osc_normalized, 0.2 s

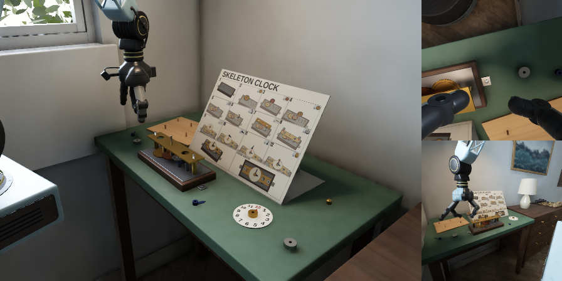R 604 140 137, -1 0 -100, 52 86 -1, 48, tips 0 -41 166, 30 125 157, 0 30 160, -30 125 156. Base. Camera -81 -659 494, 74 54 -40, 59 -80 0

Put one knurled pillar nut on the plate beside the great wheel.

[0.031, 0.079, -0.068, -0.005, 0.004, 0.225, 0.52, 0.000, 0.037, -0.013, 0.000, 0.000, 0.000, 0.000, -0.008, -0.001, 0.000, 0.000, 0.000, 0.000, 0.000, 0.000]
